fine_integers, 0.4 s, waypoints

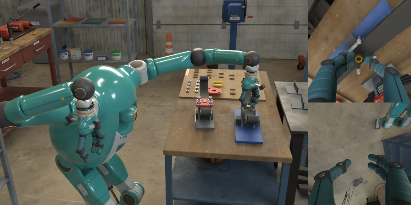R 267 -460 233, 0 0 -100, 0 100 0, 40, tips 0 -29 145, 12 28 146, -12 28 146. L 627 347 121, -1 0 -100, -54 -84 0, 22, tips 0 20 146, 12 -19 147, -12 -19 147. Base. Camera 917 -1311 886, -40 82 -41, 91 42 -4
26661,-45995,23319,44,-31379,-13,4014,0,-2930,14511,1152,2832,14630,-1152,2755,14641,62704,34713,12084,-30142,8753,104,2218,0,2020,14577,1151,-1935,14706,-1152,-1881,14673,0,0,0

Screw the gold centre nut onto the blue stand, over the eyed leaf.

26681,-46024,23248,28,-31450,-27,4078,0,-2934,14506,1152,2880,14716,-1151,2732,14648,62885,34797,12084,-30909,-5405,67,2330,0,2014,14582,1151,-1914,14714,-1152,-1926,14604,6,-71,-8
